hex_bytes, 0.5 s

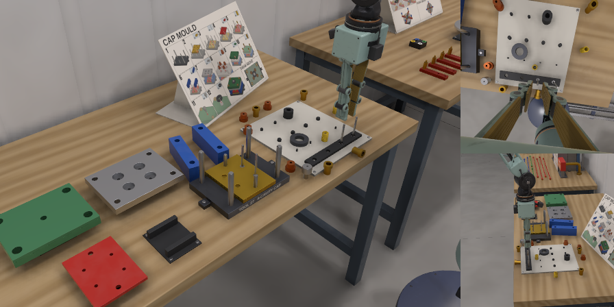R 328 656 1093, -1 100 -1, 75 2 67, 26. Camera 780, 0 60 80, 100 0 0

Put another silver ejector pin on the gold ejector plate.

80380382A800800800DA2
